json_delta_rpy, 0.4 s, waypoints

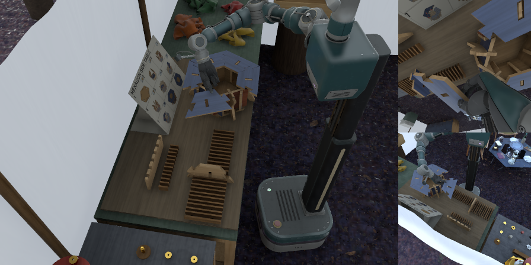R 459 -177 1050, -24 93 -27, -12 -30 -95, 7, tips 16 35 124, 23 58 126, 6 57 125, -10 42 56, -22 42 50. Base. Camera 570 966 2191, -3 -63 -78, -100 9 -4

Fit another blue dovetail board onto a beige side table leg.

{"arm": {"position": {"x": -16.9, "y": -62.4, "z": -3.8}, "rotation": {"roll": 11.2, "pitch": 0.6, "yaw": -31.3}, "grip": 0.00, "thumb": {"thumb_x": 0.0, "thumb_y": 17.0, "thumb_z": -6.0}, "index": {"index_x": -1.6, "index_y": -9.3, "index_z": -3.3}, "middle": {"middle_x": -1.0, "middle_y": -6.0, "middle_z": -3.0}, "ring": {"ring_x": -0.1, "ring_y": 0.6, "ring_z": 0.0}, "little": {"little_x": 0.5, "little_y": -0.4, "little_z": 0.1}}}
